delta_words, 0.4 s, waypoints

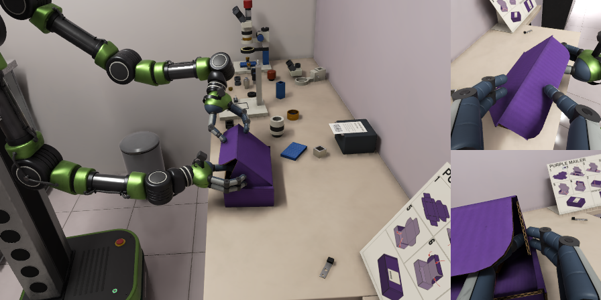R -1 620 829, 99 11 -10, -11 9 -99, 2, tips 0 -8 143, 12 10 143, -12 13 146. L -14 554 974, 41 63 -66, -90 18 -39, 60, tips 0 39 145, 12 -38 147, -12 -38 146. Base. Camera 1482, -4 53 84, 100 8 0

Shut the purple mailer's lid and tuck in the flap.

R left 66 up 2 away 1 tipaway 0 open 32t500481502i500513502m500511500 L right 1 down 7 near 1 tipright 6 open 1t500499500i500500500m500500500 B500500499
